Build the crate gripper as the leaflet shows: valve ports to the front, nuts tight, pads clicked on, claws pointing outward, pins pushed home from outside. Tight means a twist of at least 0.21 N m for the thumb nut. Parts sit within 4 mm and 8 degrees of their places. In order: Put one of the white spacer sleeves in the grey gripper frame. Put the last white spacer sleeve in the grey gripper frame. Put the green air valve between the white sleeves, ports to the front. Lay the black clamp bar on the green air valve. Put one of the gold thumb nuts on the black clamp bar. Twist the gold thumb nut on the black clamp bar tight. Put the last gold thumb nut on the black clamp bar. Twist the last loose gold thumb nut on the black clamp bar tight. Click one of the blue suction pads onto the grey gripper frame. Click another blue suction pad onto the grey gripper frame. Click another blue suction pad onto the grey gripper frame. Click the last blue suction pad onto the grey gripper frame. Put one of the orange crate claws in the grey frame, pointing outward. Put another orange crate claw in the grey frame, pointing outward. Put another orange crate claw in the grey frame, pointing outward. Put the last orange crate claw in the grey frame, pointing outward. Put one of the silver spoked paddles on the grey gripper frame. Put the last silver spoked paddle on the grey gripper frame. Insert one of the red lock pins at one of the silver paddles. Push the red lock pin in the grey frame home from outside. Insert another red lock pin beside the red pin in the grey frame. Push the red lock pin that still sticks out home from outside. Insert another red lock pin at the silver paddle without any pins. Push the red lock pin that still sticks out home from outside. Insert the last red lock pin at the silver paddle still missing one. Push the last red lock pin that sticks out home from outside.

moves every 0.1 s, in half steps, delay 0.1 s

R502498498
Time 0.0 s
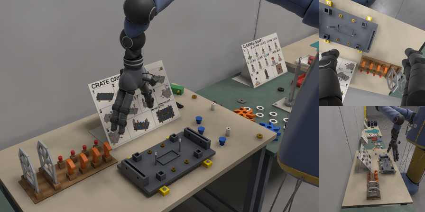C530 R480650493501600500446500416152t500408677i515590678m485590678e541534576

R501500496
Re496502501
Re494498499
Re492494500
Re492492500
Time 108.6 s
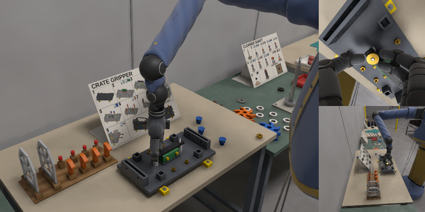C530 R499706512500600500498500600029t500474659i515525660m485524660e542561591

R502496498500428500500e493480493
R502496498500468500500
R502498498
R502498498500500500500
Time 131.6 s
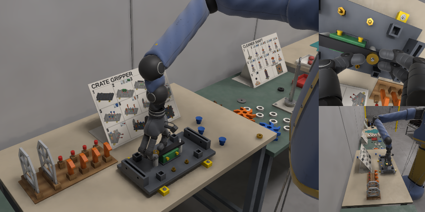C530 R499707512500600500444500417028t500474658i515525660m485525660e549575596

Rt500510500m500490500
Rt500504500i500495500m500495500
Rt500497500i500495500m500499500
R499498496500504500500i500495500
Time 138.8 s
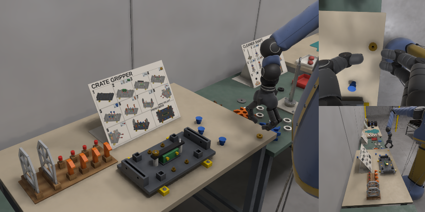C530 R617713573500600499565499424035t500470659i515528660m485528660e697561607

R502528500e491510506
Re502502502
R501496496500500502500
hold
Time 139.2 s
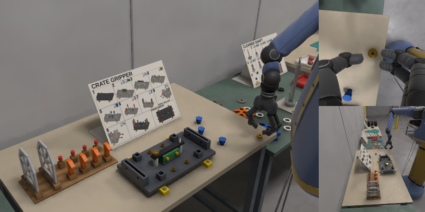C530 R618719573500600500567500426035t500470659i515528660m485528660e695562608

hold
hold
hold
R498498498
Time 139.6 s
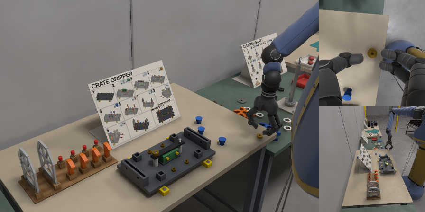C530 R618718573500600500567500426035t500470659i515528660m485528660e695562608

R498496498
R498496498
hold
hold
R501516496
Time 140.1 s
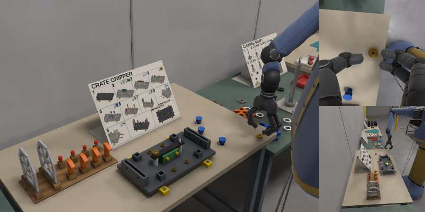C530 R618718573500600500567500426035t500470659i515528660m485528660e694562608

R501536494e457500519
R499542496e445500521
R499538496e455502519
R500522498
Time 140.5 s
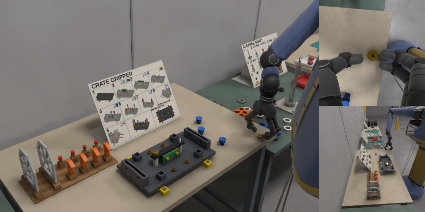C530 R618725573500600500567500426035t500470659i515528660m485528660e687563612

hold
hold
hold
hold
